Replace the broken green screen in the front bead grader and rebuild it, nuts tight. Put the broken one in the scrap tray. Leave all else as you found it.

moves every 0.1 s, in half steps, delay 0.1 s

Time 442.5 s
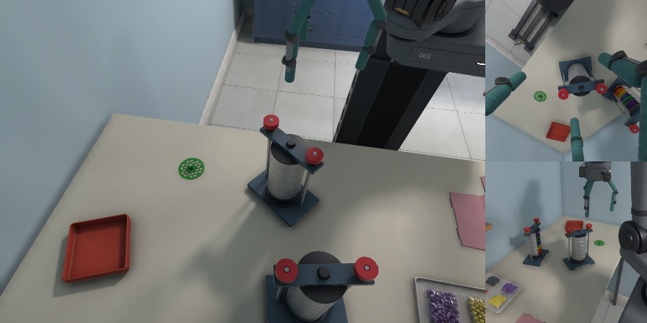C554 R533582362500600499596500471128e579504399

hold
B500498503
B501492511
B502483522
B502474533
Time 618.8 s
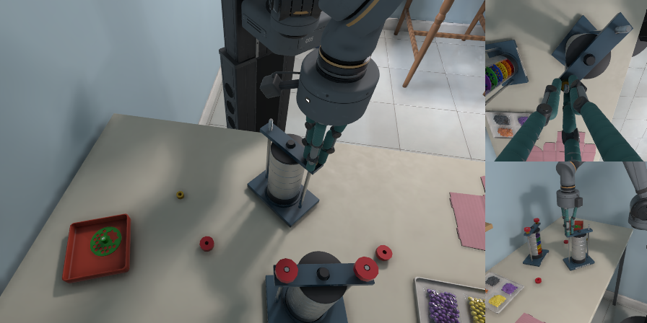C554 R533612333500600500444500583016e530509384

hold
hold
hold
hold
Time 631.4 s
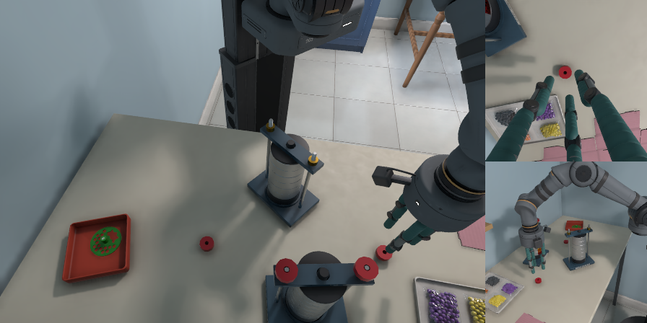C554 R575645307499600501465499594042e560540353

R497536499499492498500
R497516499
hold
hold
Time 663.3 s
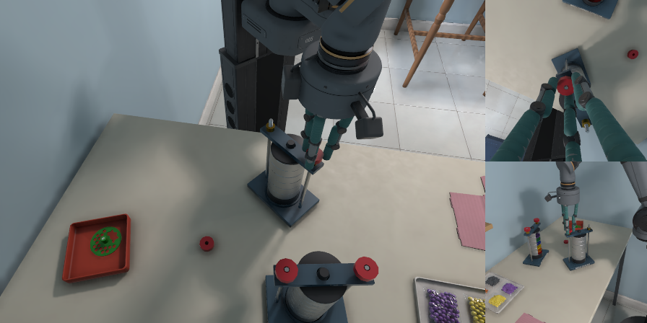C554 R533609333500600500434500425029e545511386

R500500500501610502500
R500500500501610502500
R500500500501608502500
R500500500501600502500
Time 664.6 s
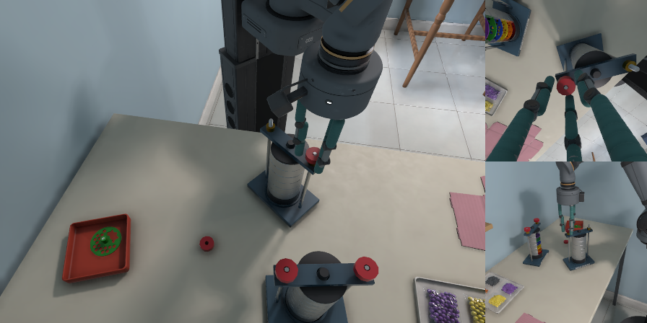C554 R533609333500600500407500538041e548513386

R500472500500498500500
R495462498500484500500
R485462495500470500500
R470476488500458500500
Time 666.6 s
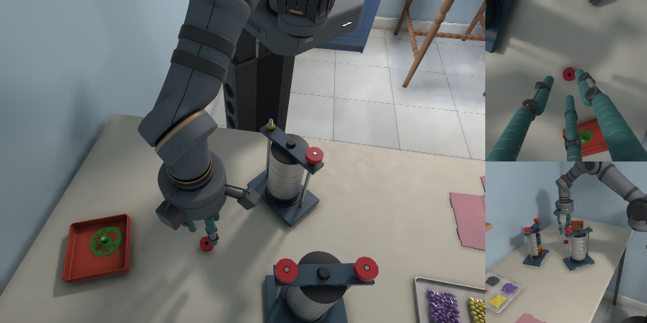C554 R481645312500600501558501419044e502541356

R497532497498476501500
R499516498
R500506500500498500500
hold
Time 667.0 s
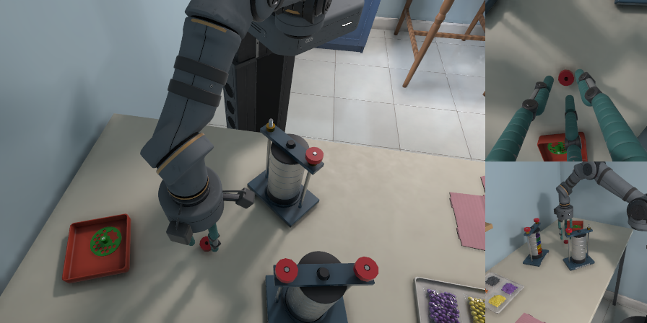C554 R480652311500600500571501429044e501544354

R500498500
hold
hold
R500512500
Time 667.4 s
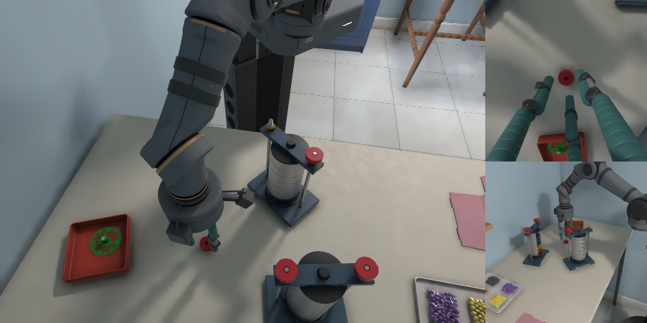C554 R480651311500600500571501430044e501544354

R500524500499500498500
R500530500
R500532500
R500528500
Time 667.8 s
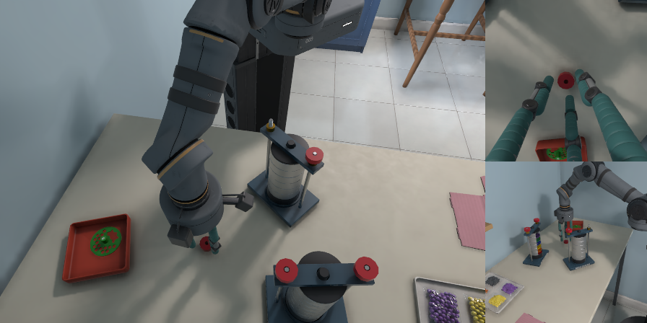C554 R480656311500600500571500430044e500547353

R501522502
R500512500
hold
hold
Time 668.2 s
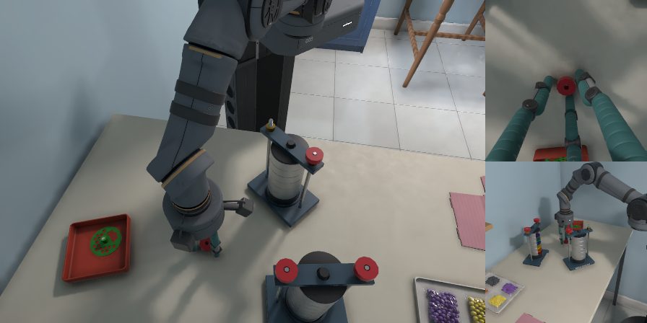C554 R480660311500600500571500429044e500549352

R500500500500500500476
hold
R500500500
hold
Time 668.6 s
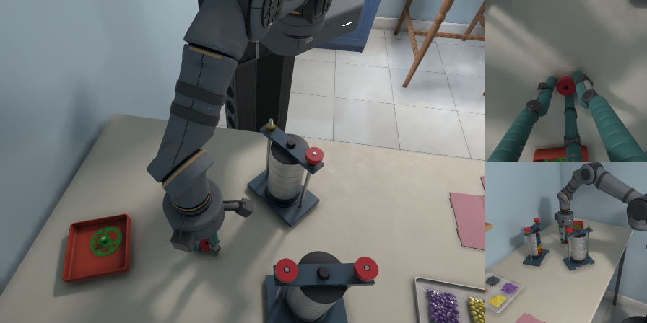C554 R480660311500600500571500429030e500549352

hold
hold
hold
hold
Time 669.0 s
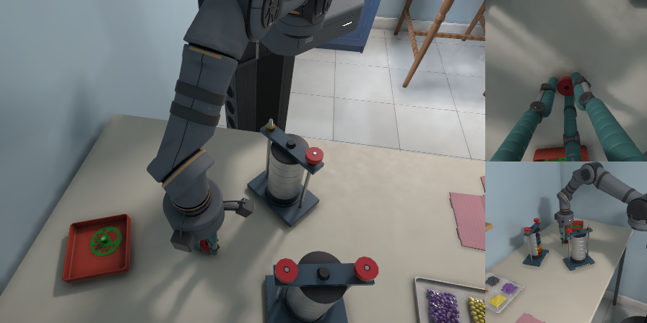C554 R480660311500600500571500429029e500549352

hold
hold
R501486502500492500500
R504468505500482500500
R515452518500458500500
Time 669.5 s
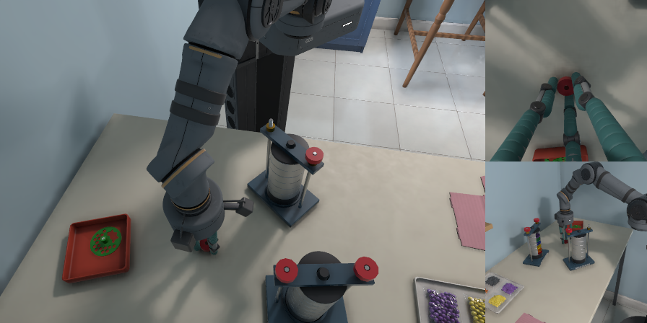C554 R480658312500600500574500433029e500546353

R525442531500434500500
R533432541500416500500
R537424546502406499500
R538420547504402500500
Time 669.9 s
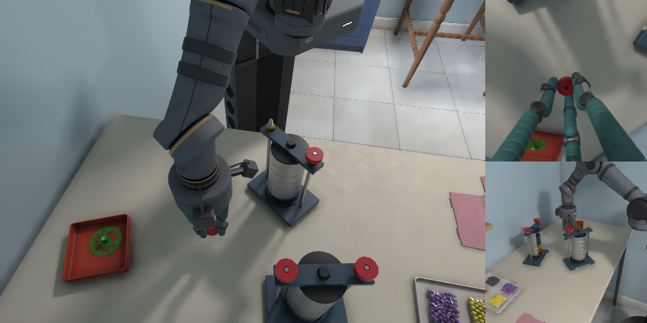C554 R485645318500600498598500479029e506530362

R538420547504400500500
R537420546504400499500
R535420544504400499500
R533420545502402499500
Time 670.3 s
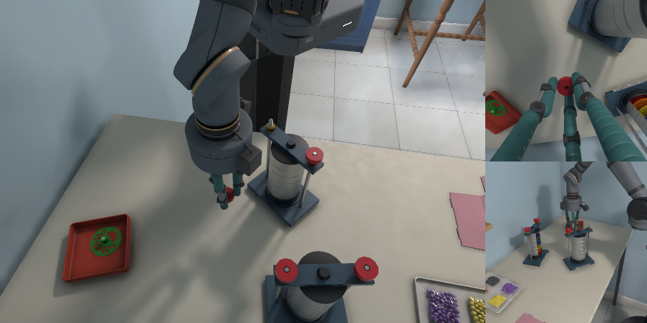C554 R494627328500600499586501551029e512516374

R535418546502400499500
R537418546504400499500
R537418546504400500500
R537422546504402500500
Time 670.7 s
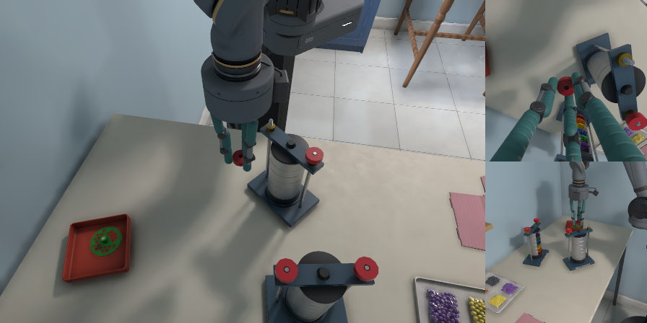C554 R501610338500600499528501596029e518507391

R538424547502402499500
R539430549504406499500
R538440547504414499500
R532462539502432499500
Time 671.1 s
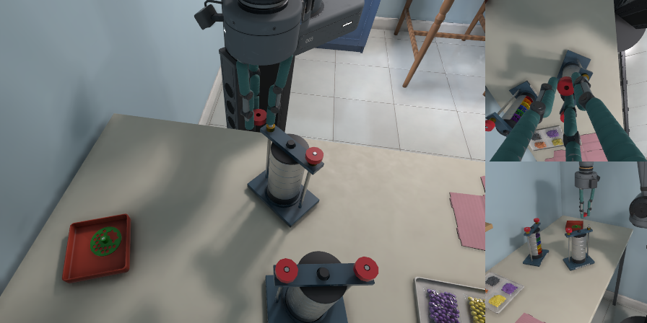C554 R511592350500600499452501587029e521504407

R525484531502450499500
R515506518502468499500
R507518508502480499500
R503514501502490499500
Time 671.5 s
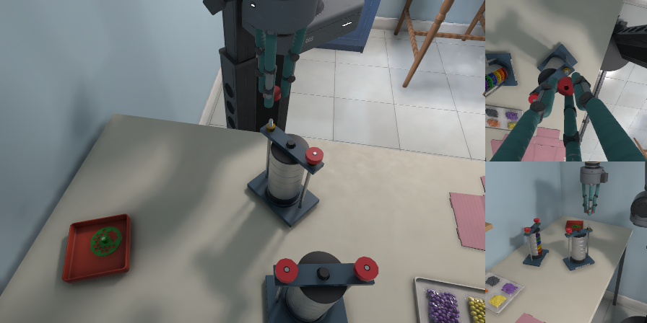C554 R514592354500600499430500572029e521503411

hold
hold
hold
R499512498500486500500e487500499
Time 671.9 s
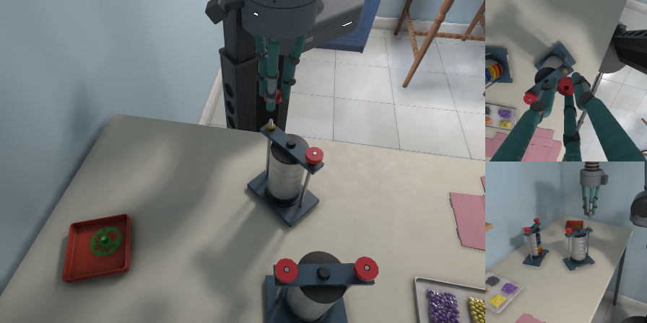C554 R514593354500600500428500570029e521503411

R499526496500472500500e478500494
R497540497500472500500e479502489
R499546498499478498500e482502486
R502538499e487502488
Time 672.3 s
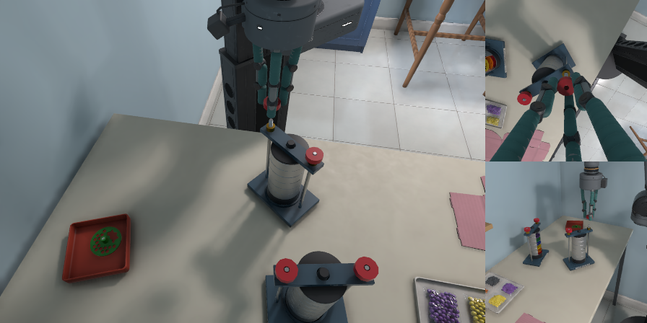C554 R514599354500600500417500556029e517504408

R500528500498496501500
R500520500
R502518499
R499518498
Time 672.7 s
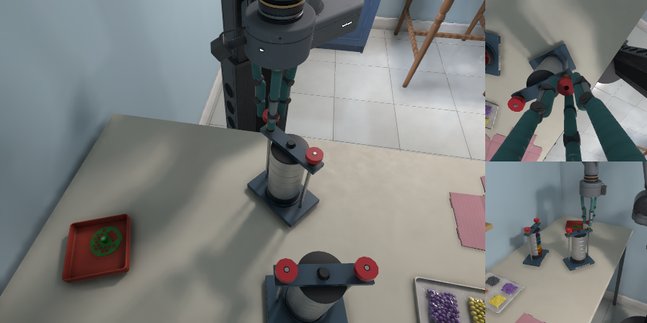C554 R514606354500600500415500553029e516504406

R500518500
R500510500
hold
hold
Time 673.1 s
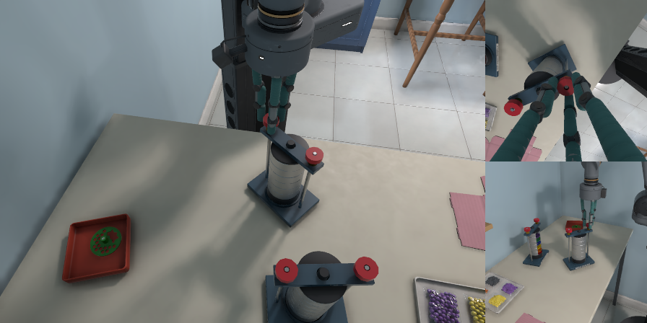C554 R514608354500600500415500553029e516504405

R499504498500530500500
R499504498500564500500
R499504498500588500500
R499504498500604500500
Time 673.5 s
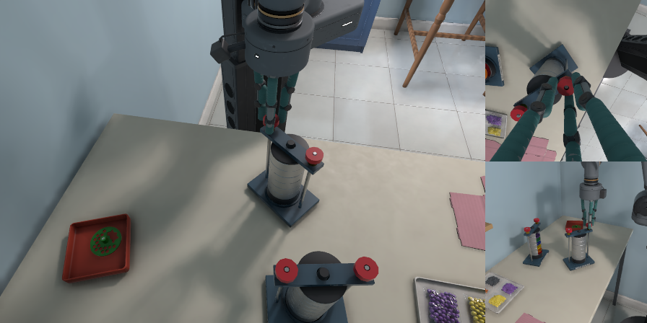C554 R514608354500600500443500582029e518504405

R499504498500612500500
R501504497498612501500
R501504497498612501500
R501504497500612500500
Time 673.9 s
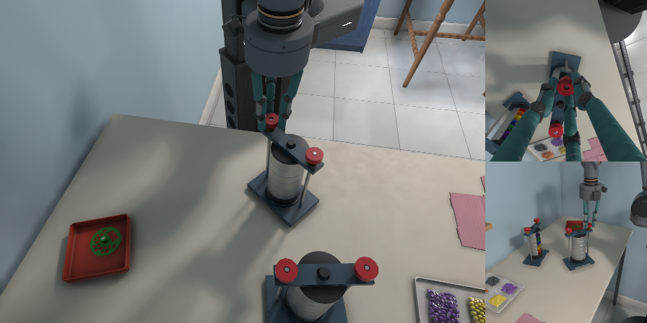C554 R514608354500600500512500599029e522504404

R501504497498612501500
R501504497498612501500
R501504497500612500500
R501504497498612501500
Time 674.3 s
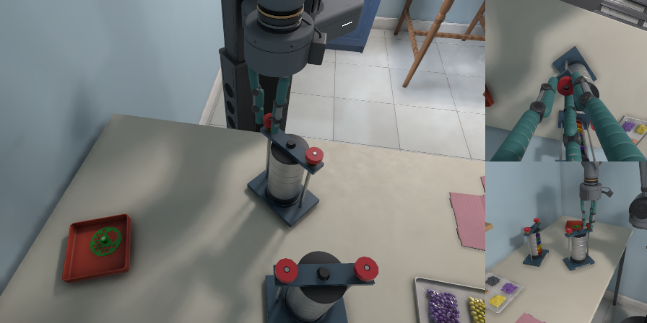C554 R514608354500600500587500549029e526504403

R501504497498612501500
R501504497498612501500
R501504497498614501500
R501504497498612501500
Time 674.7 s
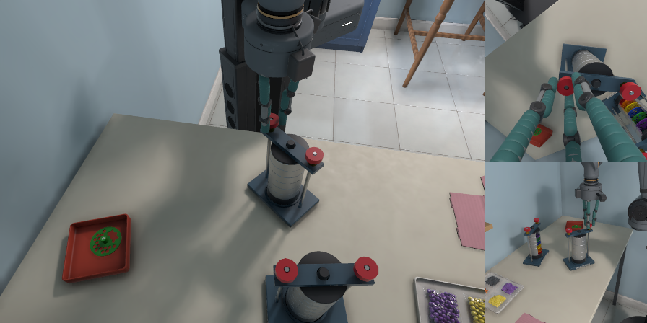C554 R514608354500600500598500479029e530504402

R500504496498612501500
R500504496498612501500
R500504496498612501500
R500504496498612501500
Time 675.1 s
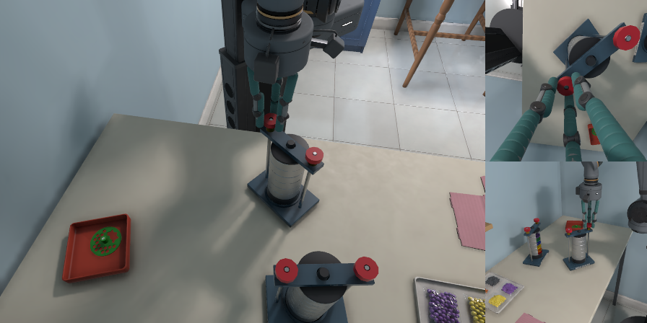C554 R514608354501600500540500409029e533504401

R500504496499612503500
R500504496499614503500
R500504496499612503500
R500504496499612503500
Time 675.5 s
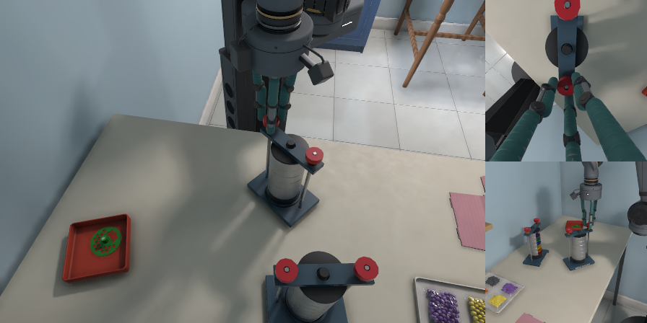C554 R514608354501600500459500409029e536505400

R500504496499612503500
R499504498501612502500
R499504498501612502500
R499504498501612502500
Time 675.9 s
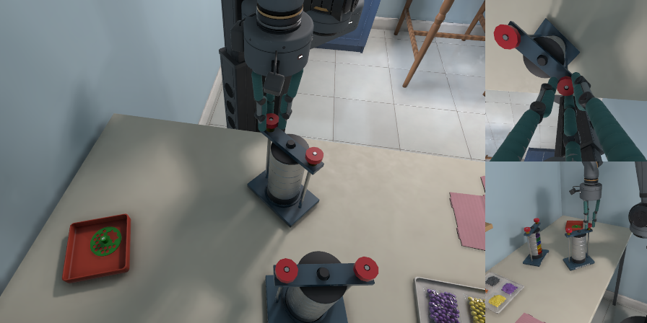C554 R514608354501600500405500469029e538505399

R499504498501612502500
R499504498501610502500
R499504498501596502500
R501504497501578502512
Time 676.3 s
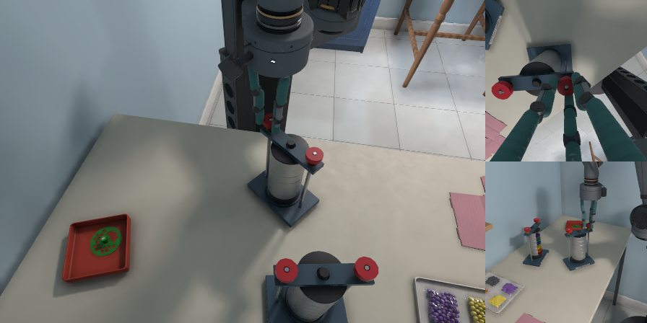C554 R514608354500600499411501545029e540506399

R501504497500546500500
hold
hold
hold
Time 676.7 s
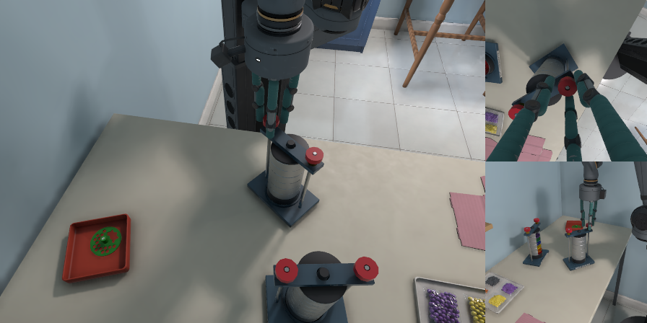C554 R514609353500600499422501562041e540506398

hold
hold
R498500501501464502500
R498500501501428502500
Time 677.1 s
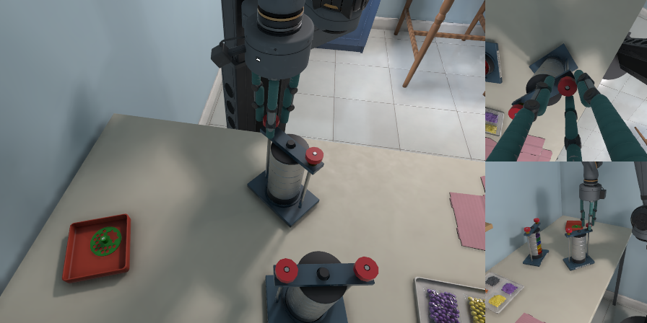C554 R514609354500600500411500546041e541506398

R500500500502406499500
R500500500502396499500
R500500500500390500500
R500498500500388500500
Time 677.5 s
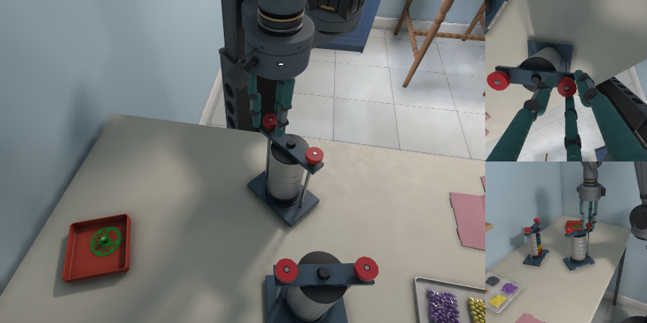C554 R514609354499600500402499480041e539506399

R501498502502390499500
R500500500502390499500
R500500500499390498500
R500500500499390498500
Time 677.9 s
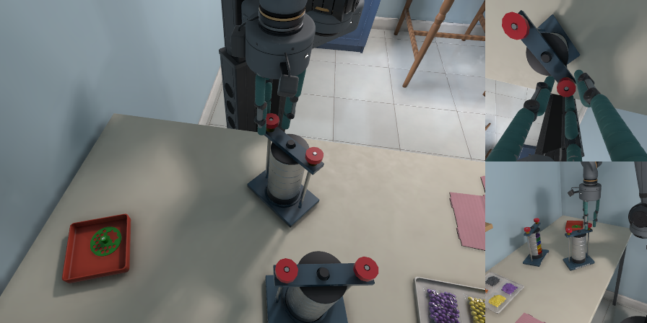C554 R514608354500600500449500414041e538505399

R500500500502390499500
R500500500502390499500e481496505
R500500500500390500500
R498500501500388500500
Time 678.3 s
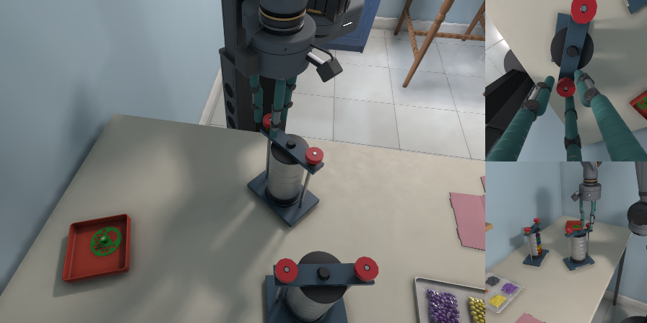C554 R514608354499600500529500404041e534504401

R500500500501390497500
R500500500502390499500
R500500500502390499500
R500500500502390499500
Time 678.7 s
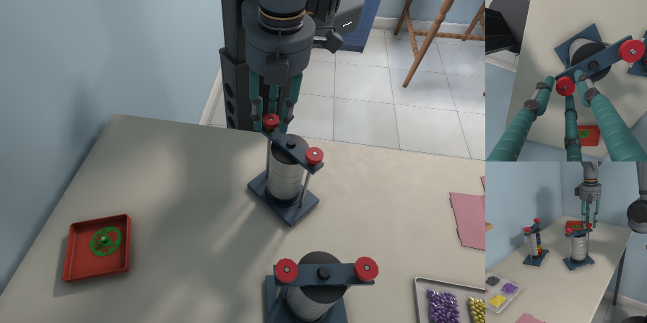C554 R514608354499600500590501457041e531504402

R500500500501390497500
R500500500501390497500
R500498500500388500500
R500498500500390500500
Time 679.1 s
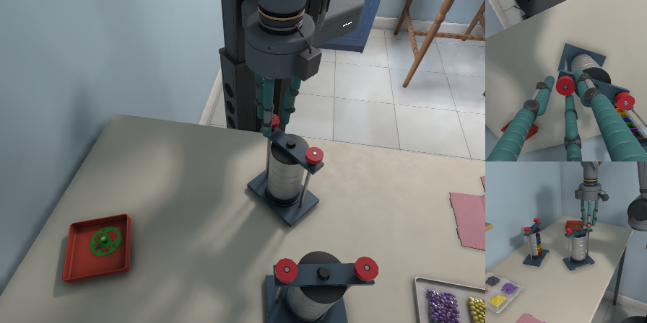C554 R514608354499600500592501539041e527504403

R500500500502390499500
R500500500502390499500
R497500499502390499500
R498500501502390499500
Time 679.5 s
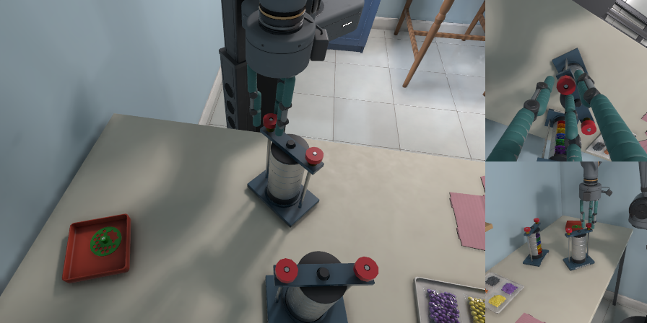C554 R514608354499600500534500594041e523504404

R500500500502390499500
R500500500499390498500
R500500500499390498500
R500500500502392499500
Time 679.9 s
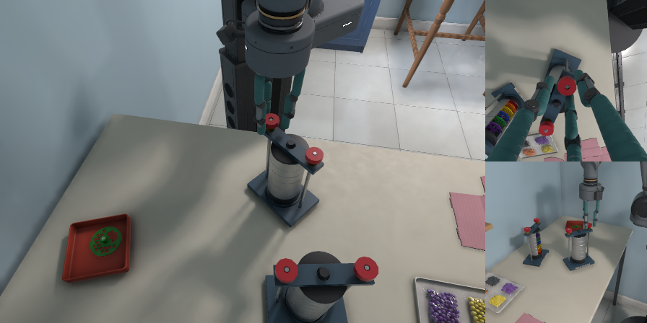C554 R514608354500600500453500588041e519504405

R500500500502400499500
R502500499500416500500
R500498500500450500500
hold
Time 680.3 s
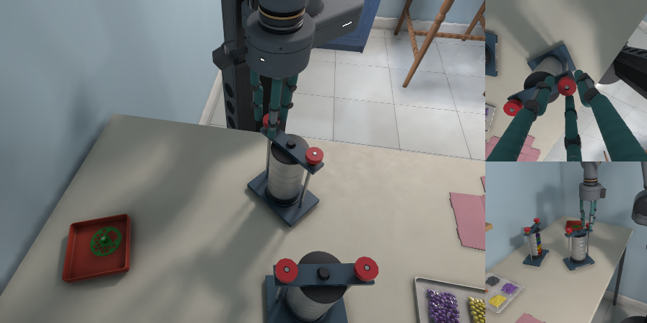C554 R514608354499600500411499546041e516504405

hold
hold
R500500500500500500479
hold
hold
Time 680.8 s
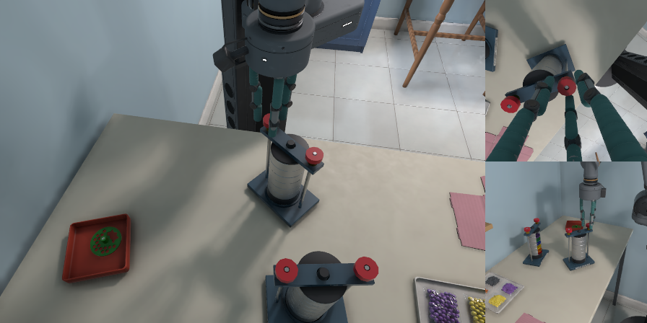C554 R514608354499600500411499545038e516504405

hold
hold
hold
hold
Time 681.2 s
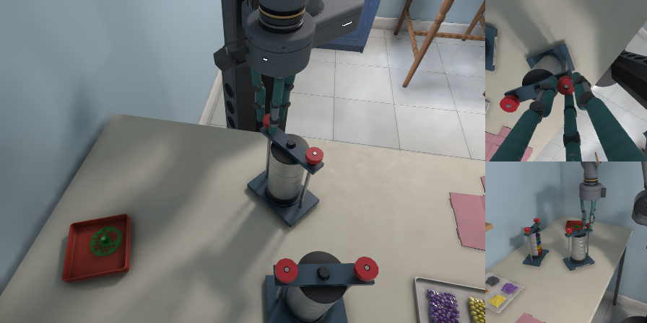C554 R514608354499600501411499545030e516504405

hold
R499500496498520501500
R499500496498554501500
R499500496498582501500
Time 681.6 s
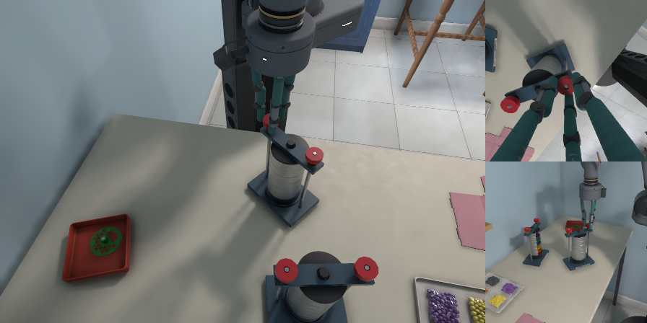C554 R514608354500600501416499555029e517504405

R499500496498600501500
R499500498498610501500
R499500498498612501500
R499500498498610501500
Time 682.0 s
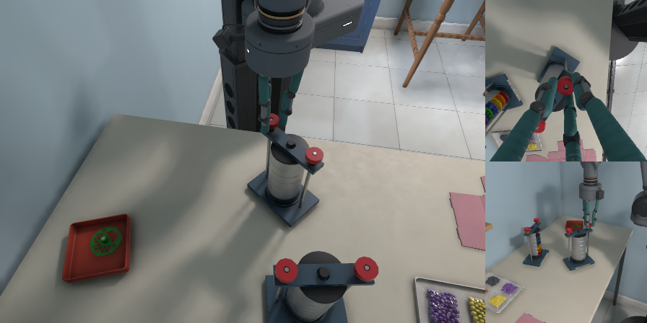C554 R514608354500600501477499597029e520504404

R499500498497610503500
R499500498499612503500
R499502498499612503500
R499502498499612503500
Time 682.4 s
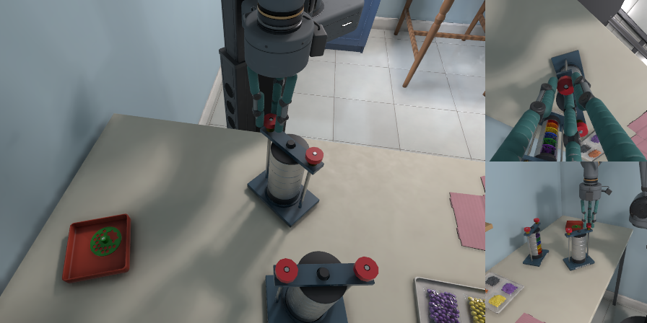C554 R514608354500600500557499582029e524504403

R499502498499610503500
R500502500499610503500
R502502499499610503500
R502502499499610503500
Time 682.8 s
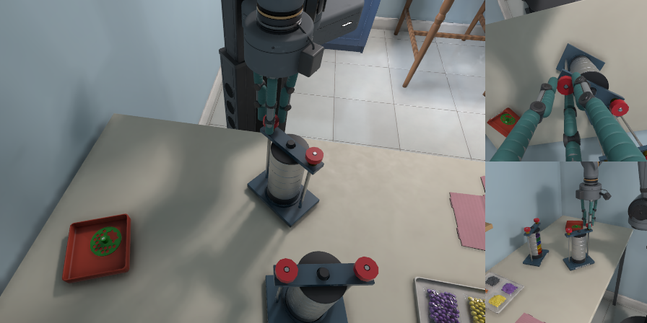C554 R514608354500600500599500513029e528504402

R501502497498612501500
R501502497498612501500
R501502497498610501500
R501502497499610503500
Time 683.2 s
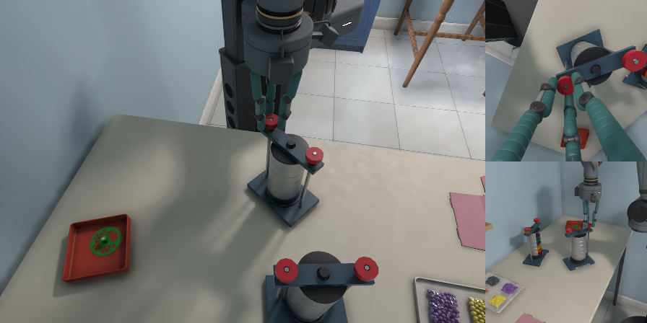C554 R514608354500600500569500428029e532504401

R501502497499610503500
R501502497499610503500
R501502497499612503500
R503502497499612503500
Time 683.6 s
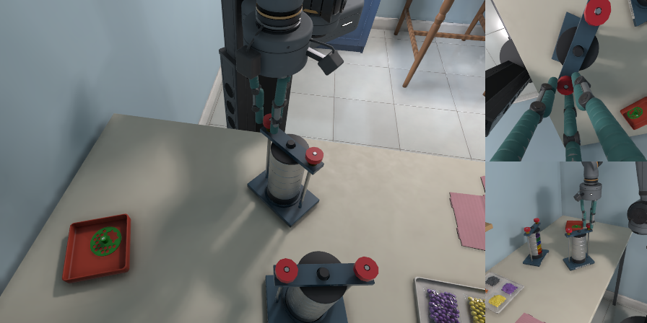C554 R514608354501600500504500400029e535505400

R503502497499610503500
R501502497499610503500
R500502496499612503500
R500502496501612502500
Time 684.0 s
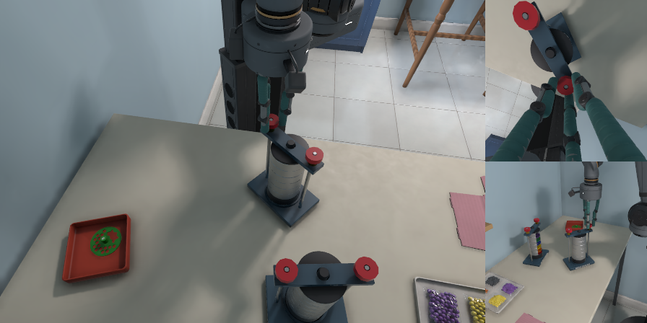C554 R514608354501600500428500430029e538505399

R500502496501610502500
R500502496501610502500
R500502496501612502500
R500502496501606502500
